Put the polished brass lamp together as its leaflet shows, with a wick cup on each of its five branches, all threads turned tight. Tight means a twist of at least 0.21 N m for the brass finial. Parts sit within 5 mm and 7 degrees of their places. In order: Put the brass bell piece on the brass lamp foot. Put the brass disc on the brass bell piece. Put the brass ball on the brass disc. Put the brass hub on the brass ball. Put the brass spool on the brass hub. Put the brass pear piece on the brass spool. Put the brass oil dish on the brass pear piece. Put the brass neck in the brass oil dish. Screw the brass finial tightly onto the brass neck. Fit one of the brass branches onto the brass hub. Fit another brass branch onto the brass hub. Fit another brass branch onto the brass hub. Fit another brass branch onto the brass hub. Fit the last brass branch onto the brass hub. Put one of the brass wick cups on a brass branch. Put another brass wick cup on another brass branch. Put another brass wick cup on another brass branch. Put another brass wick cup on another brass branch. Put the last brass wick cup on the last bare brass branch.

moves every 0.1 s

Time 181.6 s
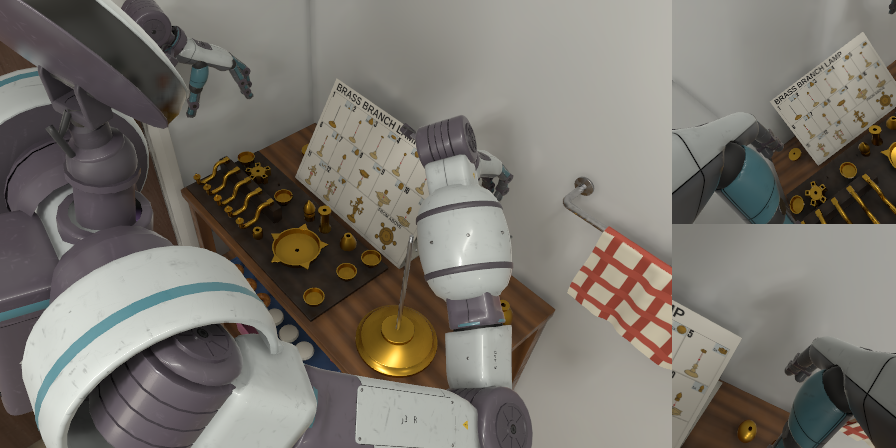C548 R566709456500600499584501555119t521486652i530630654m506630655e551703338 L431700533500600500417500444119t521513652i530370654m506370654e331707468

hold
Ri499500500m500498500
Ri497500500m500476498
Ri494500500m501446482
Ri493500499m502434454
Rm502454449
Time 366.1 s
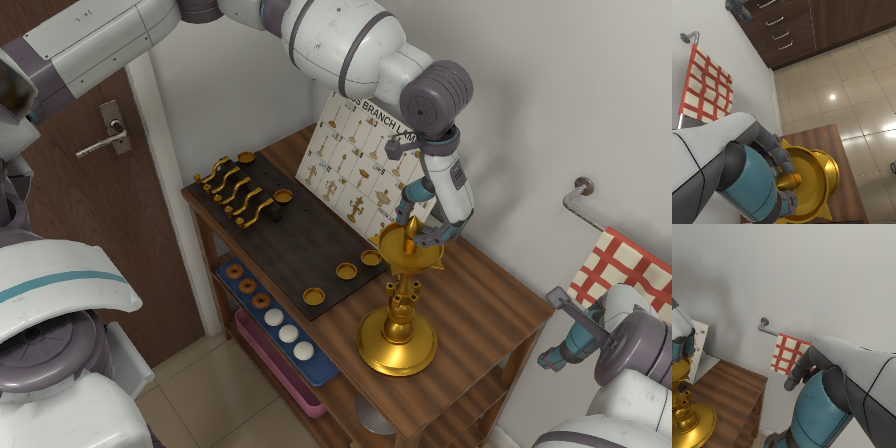C548 R577668352476594526574500567043t521515653i522601655m509555593e504628228 L534683419462590523423455546022t522463653i534420655m509420654e443603482

L500500499500513500500
L500500498500516501500
L499500498500518501500e503504498
L499500499500519500500
L499500499500519500500
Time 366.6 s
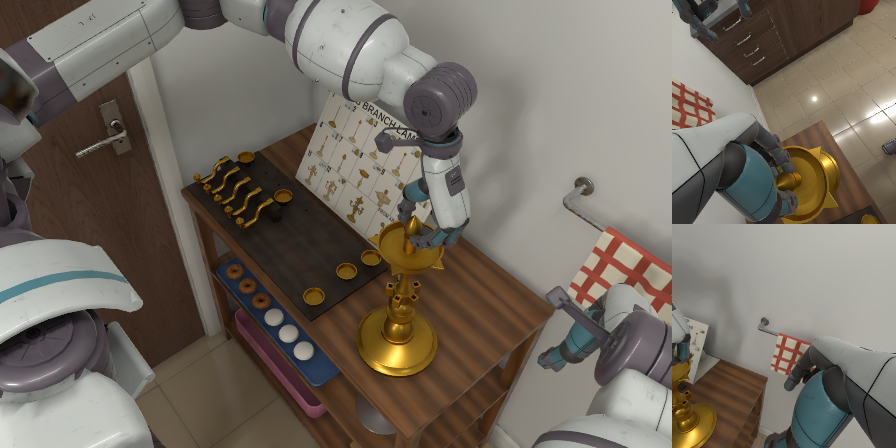C548 R577668352476594526574500567043t521515653i522601655m509555593e504628228 L534683419470589533440455566022t522463653i534421655m509421654e444606482

L499500499500518501500
L499500499500518501500
L498500499500518500500e503504498
L498500499500518500500
L498500499500518501500
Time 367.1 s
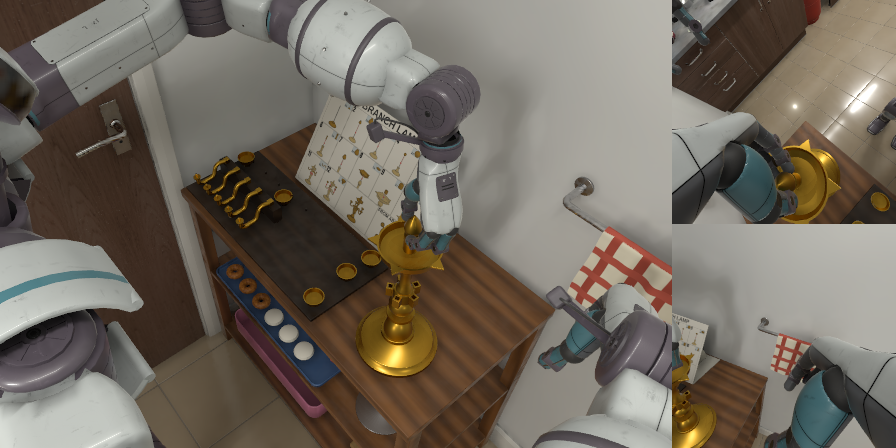C548 R577668352476594526574500567043t521515653i522601655m509555593e504628228 L534683419483589542465455582022t522463653i534421655m509421654e445609481

L498500499500518501500
L498500499500519501500e503503498
L498500499500519500500
L498500500500518500500
L498500500500518501500
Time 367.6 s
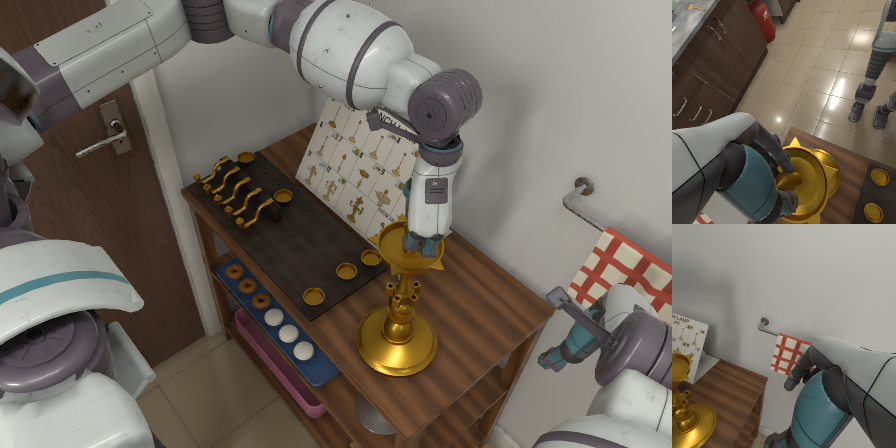C548 R577668352476594526574500567043t521515653i522601655m509555593e504628228 L534683419498590545494455589022t523463653i534421655m509421654e446612481

L498500500500518501500
L498500500501519501500e502501497
L497500500501519500500t499469488i497517494
L497500500500519500500
L497500501500518501500
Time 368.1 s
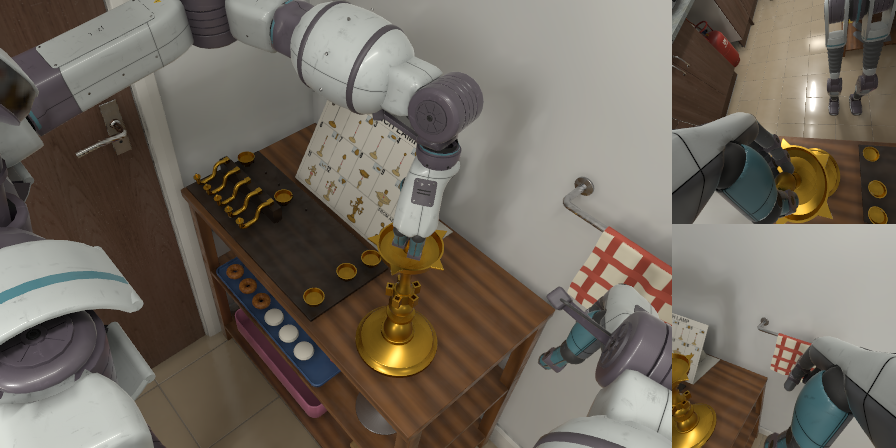C548 R577668352476594526574500567043t521515653i522601655m509555593e504628228 L533683419514589543524455586022t523463653i534421655m509421654e446614481

L498499501500518501500e502501498
L498499500501519501500
L497499501501519500500
L497500501500519500500
L497499501500519501500e501500499
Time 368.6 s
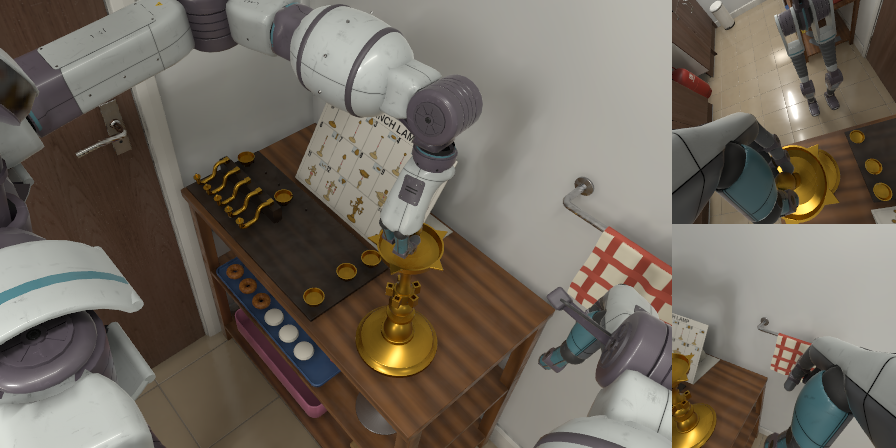C548 R577668352476594526574500567043t521515653i522601655m509555593e504628228 L533683419527589536551455573022t524463653i534420655m509421654e447616481

L498499501501519501500
L498499501501515500500t497469489m500512495
L498499501501510500500
L498499501500507501500
L498499501500507501500
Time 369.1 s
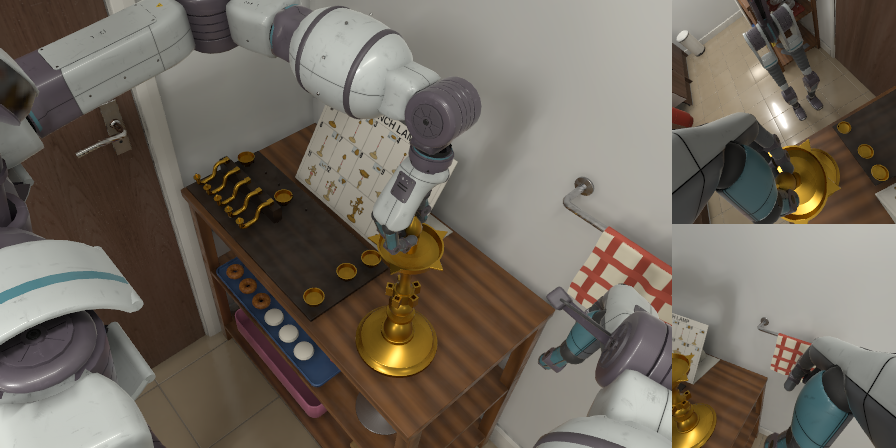C548 R577668352476594526574500567043t521515653i522601655m509555593e504628228 L533683419535589529567455559022t524463653i534420655m509422654e447616481

L498500501501507500500
L498500501501507500500
L498499501500507500500t495470489
L498499501500507501500
L498500501501506501500e501496499
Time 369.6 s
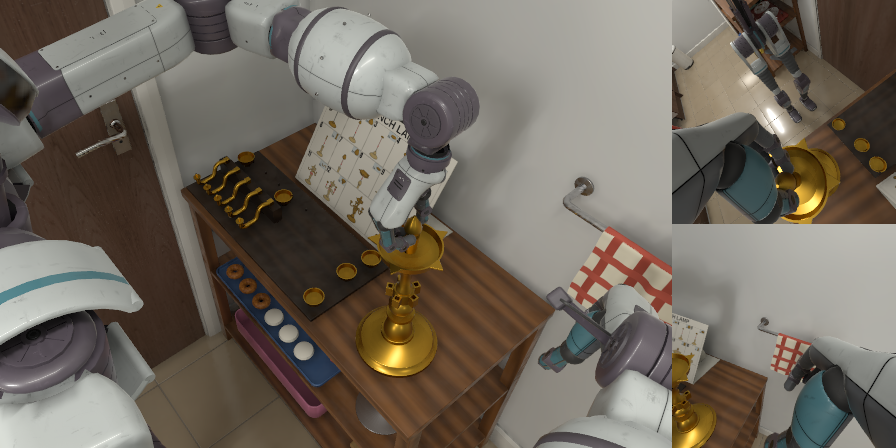C548 R577668352476594526574500567043t521515653i522601655m509555593e504628228 L533683419538589525573455551022t524463653i533420655m509422654e447617481

L499500501501506500500
L498499501500507500500
L499500500500498500500
hold
hold
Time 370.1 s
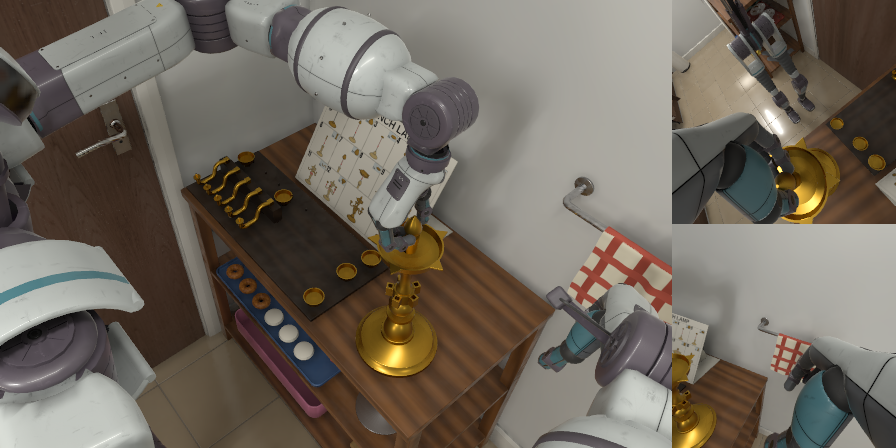C548 R577668352476594526574500567043t521515653i522601655m509555593e504628228 L533683419539589524573454550022t523463653i534420655m509421654e447617481

Lt495470488
hold
L499500500500502501500
L498500501501504501500
L497500501501506501500
L497500502501509501500
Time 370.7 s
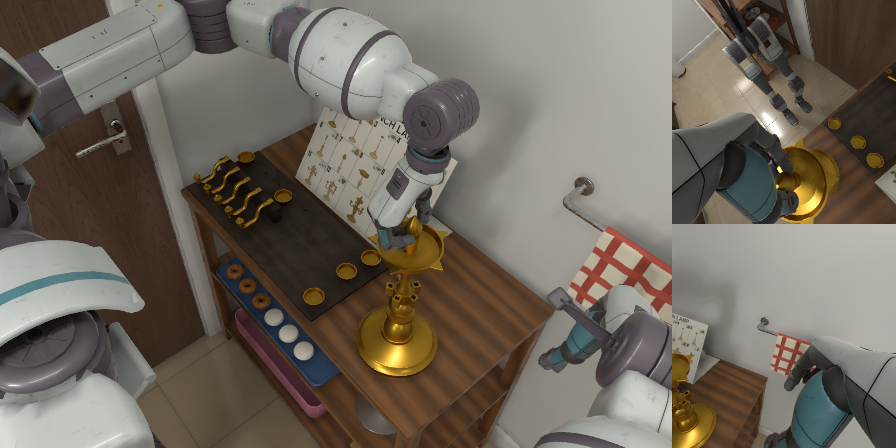C548 R577668352476594526574500567043t521515653i522601655m509555593e504628228 L533683419539589523577455546022t524463653i533421655m509422654e447617481

L497500502500510500500
L497500502500508500500t494470489
L498500501501506501500
L499500500500499500500
hold
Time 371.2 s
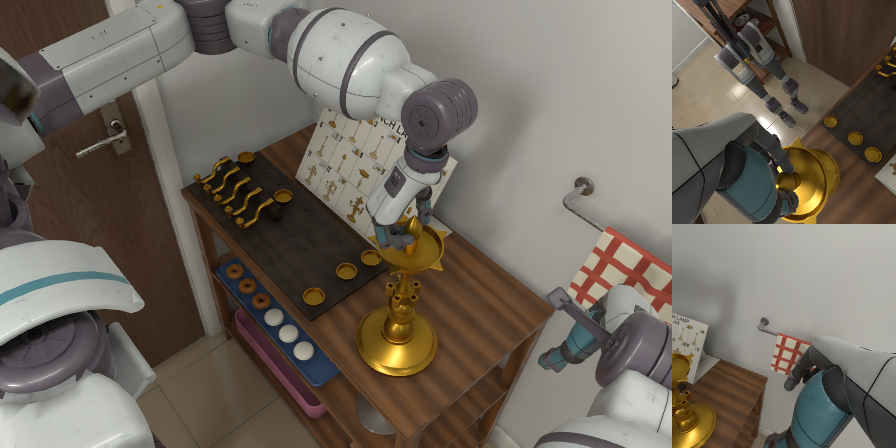C548 R577668352476594526574500567043t521515653i522601655m509555593e504628228 L533683419541589520579454542022t523463653i534421655m509422654e447618481

L499500501500500500500
hold
hold
Lt496476492i498513496m500510496
Lt497490498i499505499m500504499
Lt500501500i500499500m500499500
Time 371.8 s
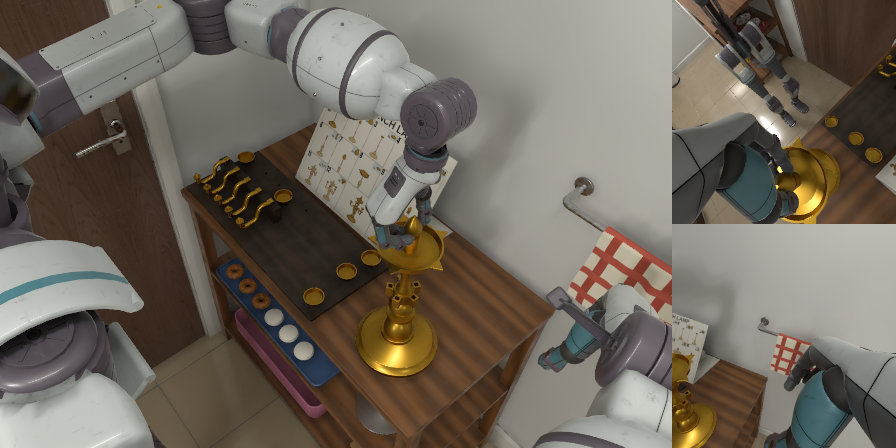C548 R577668352476594526574500567043t521515653i522601655m509555593e504628228 L533683419541589519579454541023t523464653i533420655m509421654e446618482

hold
Li500499500m500499500
Lt499500500m500499500
Lt499502500i500498500m500497500
Lt499506500i500494500m501492500
Lt498509499i500492499m501488500
Lt499506500i500494500m501489501
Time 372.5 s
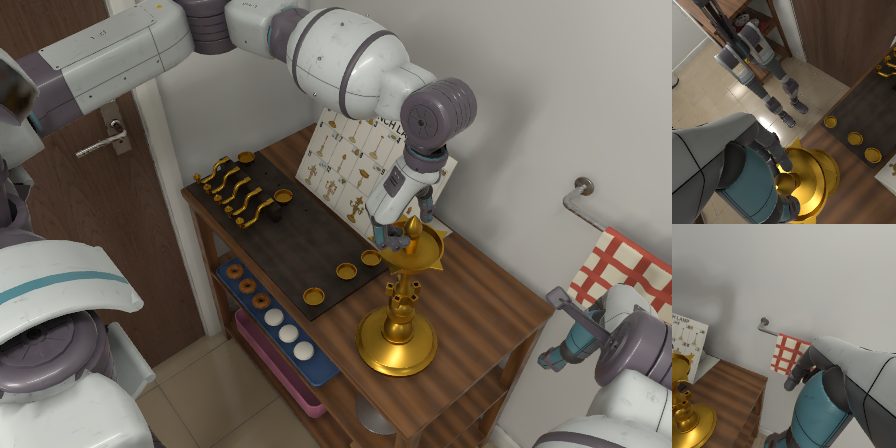C548 R577668352476594526574500567043t521515653i522601655m509555593e504628228 L533683420541589519579454541038t522471653i534413655m509413654e446618482

Lt499502500m500497500
Lm500501500
L500499499500499500500m500502500
L500495498501490500500
L501489498501478500500m500501500e502491496
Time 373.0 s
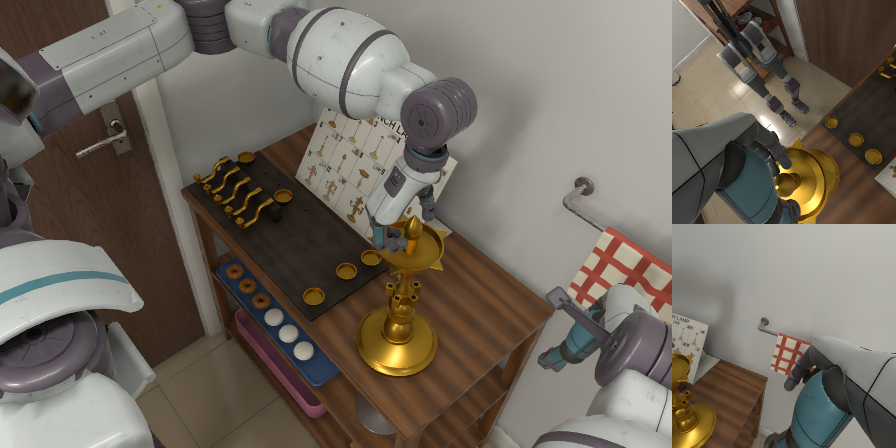C548 R577668352476594526574500567043t521515653i522601655m509555593e504628228 L533683420540589522577454545043t522473653i534410655m509410654e447617481

L502483497501467500500e501486496
L503479497500459500500e500484497
L504479497499456500500e499484498
L504478498499456500500e497483499
L504477500500456499500e496481499
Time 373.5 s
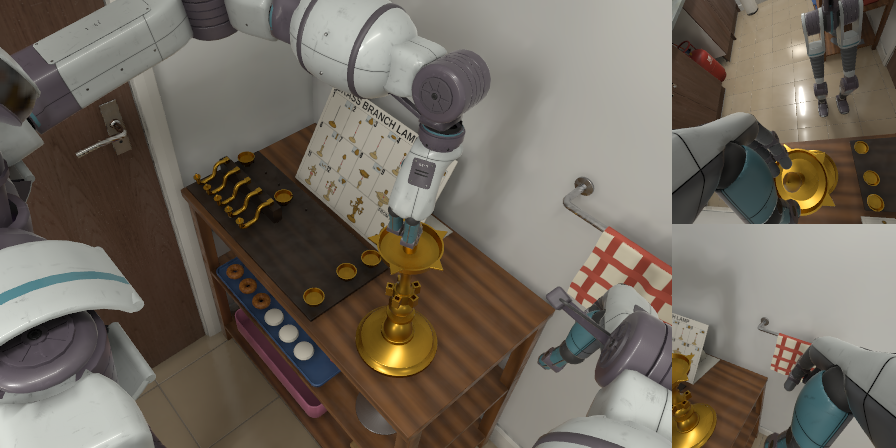C548 R577668352476594526574500567043t521515653i522601655m509555593e504628228 L533672419514589543528454584043t522473653i534410655m509411654e447609479

L504478500500456499500e494480500
L503481500499462499500e494482501
L502486501499470499500e495485501
L502492501500483500500
L501496501500494500500
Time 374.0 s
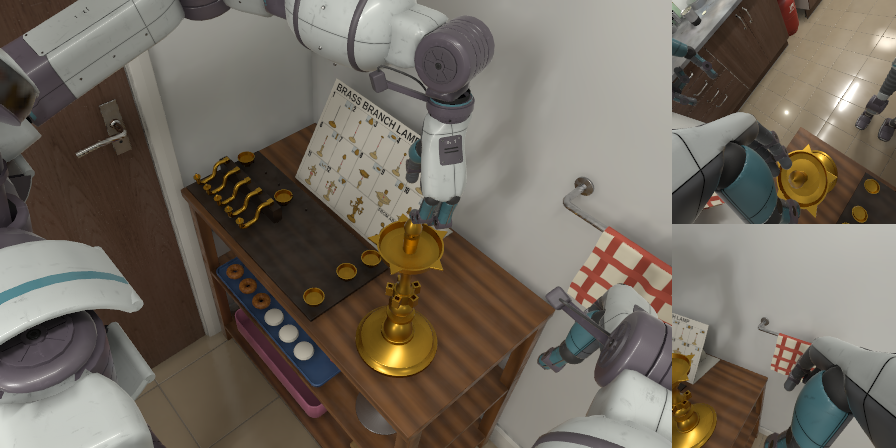C548 R577668352476594526574500567043t521515653i522601655m509555593e504628228 L533663419487589544475454585043t522473653i534410655m509411654e445600479

L500500500
hold
hold
Le501514504
L500500499e504530506
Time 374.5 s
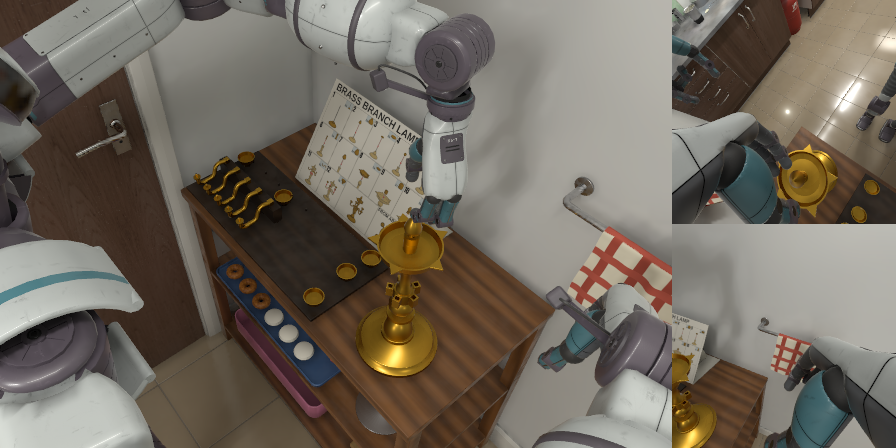C548 R577668352476594526574500567043t521515653i522601655m509555593e504628228 L533663419487589544474454585043t522473653i534410655m509411654e445602480

Le506538505
L501500501500500500500e506537503
L501500500e506537500
L500500499e507539498
Le507537495
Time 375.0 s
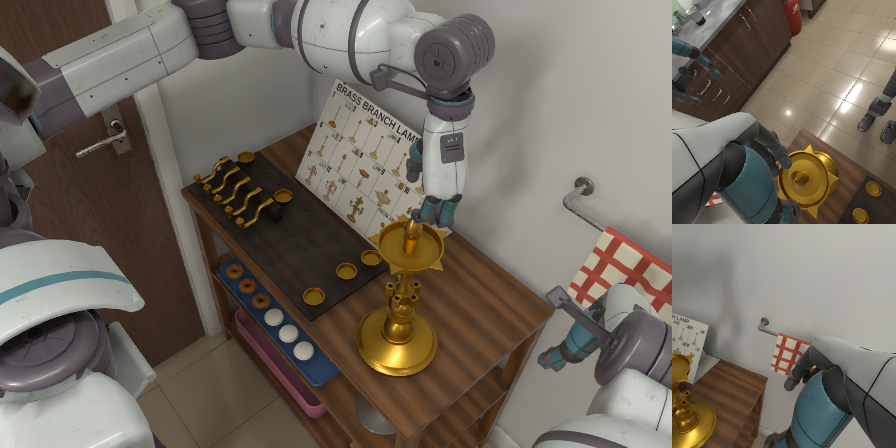C548 R577668352476594526574500567043t521515653i522601655m509555593e504628228 L534663419487589543474455585043t522473653i534410655m509411654e448622481

L500501499501500500500e507538493
Le507537490
Le508537488
L500500500e508535486
Le508534484
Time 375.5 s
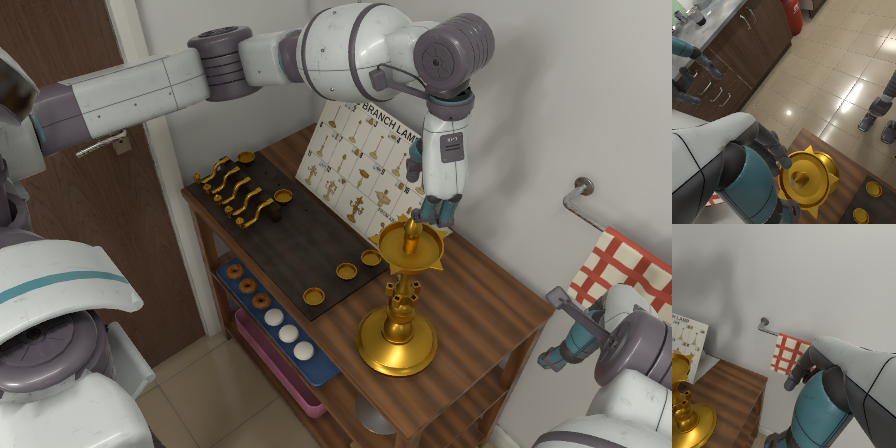C548 R577668352476594526574500567043t521515653i522601655m509555593e504628228 L533663419487589543473455585042t522473653i534410655m509411654e452642476

L501499499e509533482
Le508528483
hold
hold
hold
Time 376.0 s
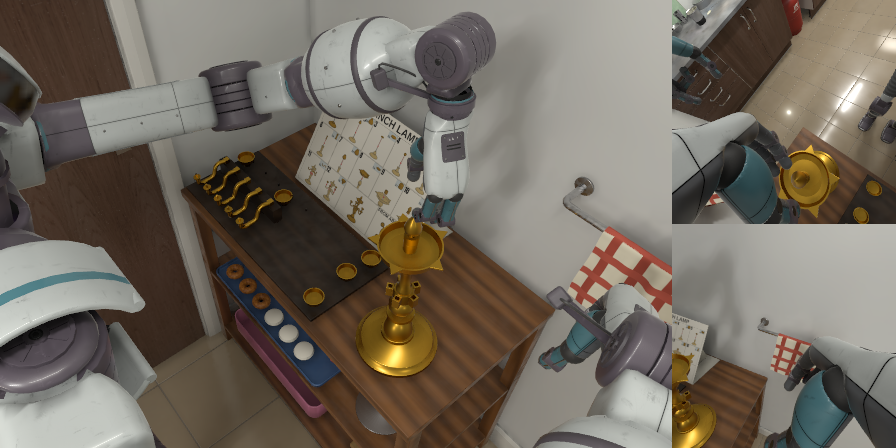C548 R577668352476594526574500567043t521515653i522601655m509555593e504628228 L534663419487589543474455585042t522473653i534410655m509411654e454653470

L499501500
hold
R500503501 L500500502499499500500
R499512504500501500500 L501498508497495501500e495494508
R496523507 L502497515496490502500e491487515
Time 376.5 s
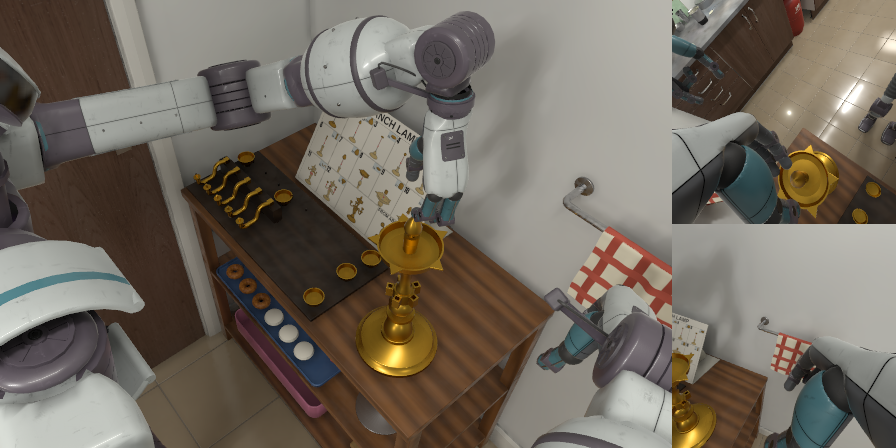C548 R577670353476594526574500567043t521515653i522601655m509555593e504628228 L533663420485590541472456585042t522473653i534410655m509411654e454652471

R490535512500502501500t500501500i500499500 L502497522494486502500e487484520
R484544515500503501500t500502500i500498500 L502500524492484502500e485488522
R479547516500504500500t500504500i500496500m500500499 L501500525492484502500e483489523
R475546516500504500500t500501500i499500500m499500500 L501500524492484502500e482490522
R472543517501504500500t500502500i500498500 L501500523492483501500e481490522
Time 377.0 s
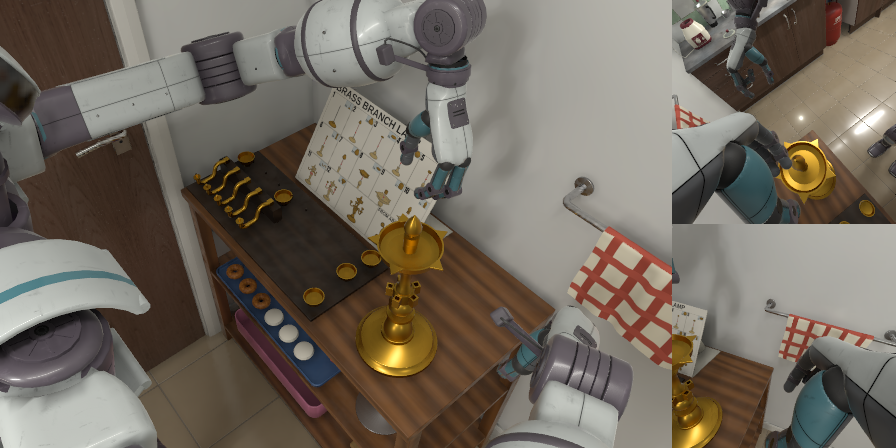C548 R568692360477593527578501563039t521517653i521598655m509555592e505629229 L534662431472593524450464579042t522473653i534410655m509411654e446645482

R470543518501504501500t501507500i501493500m500500498 L501501523492483501500e480491522
R468541520500505501500t500501500i500498500m501500500 L501501524492484500500e479492522
R467539521500505501500t500504500i500496500 L501501525492484500500e478495521
R465537522500505501500t500499500i500501500 L500501525491484499500e478502519
R463535523500505501500 L500502525491484499500e478509517
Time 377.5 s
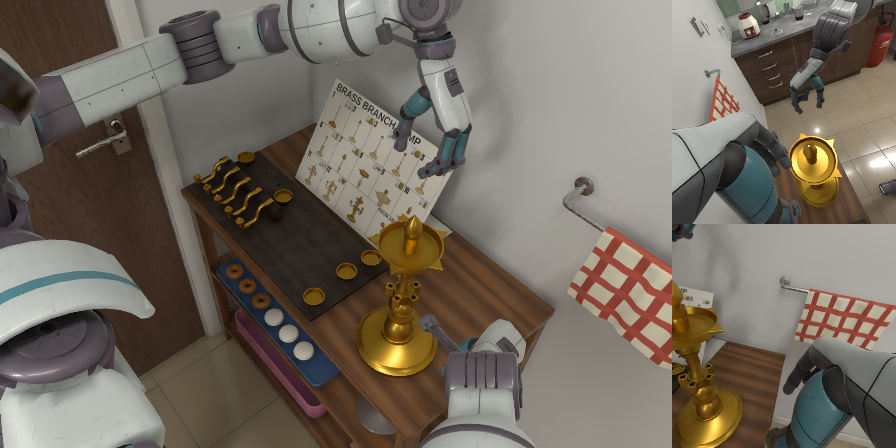C548 R551714371478593530583502555032t521521653i522594655m509555592e510632233 L534663443467594500428475565042t522473653i534410655m509411654e435642493

R463533524500506501500t500499500i500501500 L500502525492483499500
R462532525501507501500i500499500 L500502525492483498500
R462530527501507501500t500504500i500495500 L499501526492484497500
R462528529500507501500t500502500i500498500 L499501528492484497500
R461527530500508501500t500504500i500496500 L499503529493484497500
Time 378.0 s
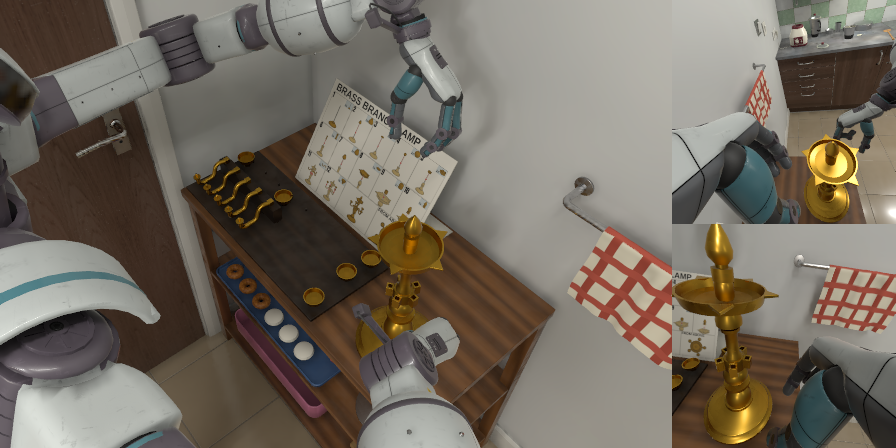C548 R530730385480592533589504545030t522523653i522592655m509555592e520642245 L534663456474594477411486543042t522473653i534410655m509411654e423649501

R461525531501508501500t500499500i500499500 L499503531493484497500
R461524531501508501500t499500500m499500500e524532543 L499503533493484496500
R461522533500508502500t500504499i501495499m499500499e522536549 L499504535493484496500
R462520535500509502500t500502500i500499500m500500501e519541553 L498506538493484496500
R461519536500509501500i500499500m500500501e515545556 L498506538494486496500
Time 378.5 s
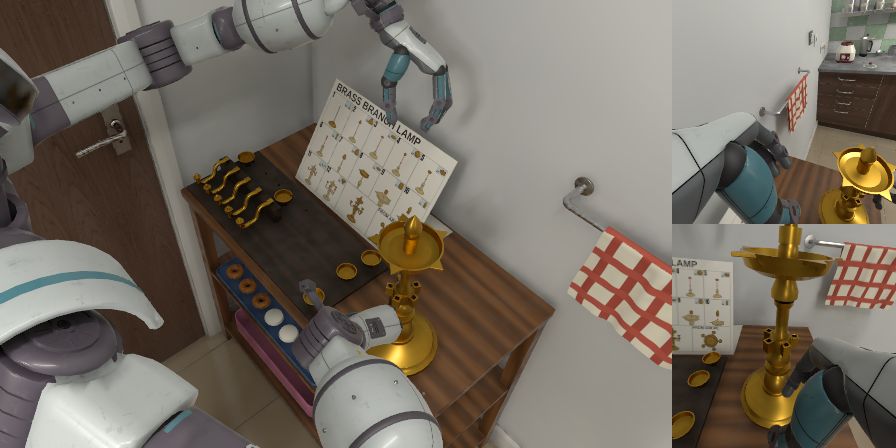C548 R510742402482591537595506530025t522525653i522588654m508555592e532660269 L534665473489591460401496516042t522473653i534410655m509411654e409655507

R461518537501510501500t500505500i500495500m500500499e510547560 L498507531496489496500
R463516538501510501500t500501500i500499500m499500500e505548563 L500503520498493497500
R464515539501510501500t500501500i500499500m500500501e500547565 L500502509
R464515539500511502500t500505499i500495499m500500499e494547566
R465512541501511502500t500501500i499500500m501500500e488544567
